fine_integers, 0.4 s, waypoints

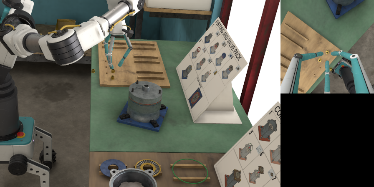R 517 -222 84, 0 -1 -100, -100 -9 0, 32, tips 0 -23 199, 20 11 199, -19 11 199. Base. Camera 353 -1747 908, 16 83 -53, 99 -13 9
51744,-22227,8401,23173,-21128,25,3246,0,-2292,19914,1965,1145,19933,-1918,1123,19926,0,0,0

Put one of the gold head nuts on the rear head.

51514,-21839,5587,24051,-20289,-26,1950,0,-1951,19910,1637,986,19931,-1681,959,19923,17,-20,3
